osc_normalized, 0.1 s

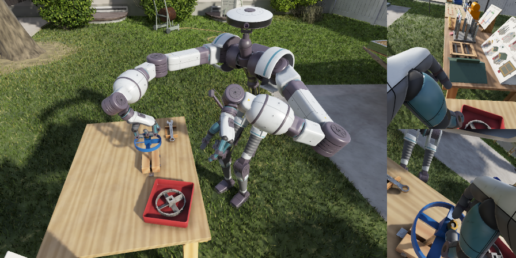R 785 8 1062, 0 0 -100, -90 44 0, 14, tips 24 34 133, 26 82 135, 9 54 92. L 702 367 1176, 61 -19 -77, -29 -96 1, 34, tips 22 -21 153, 21 -95 154, 9 -54 93. Base. Camera 1174 859 1786, -51 -63 -59, -78 62 1

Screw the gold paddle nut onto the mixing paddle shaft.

[-0.006, -0.002, 0.000, 0.001, 0.000, 0.070, 0.77, 0.000, 0.000, 0.000, 0.001, -0.009, 0.001, 0.000, 0.000, 0.000, 0.000, 0.000, 0.000, 0.000, 0.000, 0.000, 0.43, 0.000, 0.000, 0.000, 0.000, 0.000, 0.000, 0.000, 0.000, 0.000, 0.000, 0.000, 0.000]
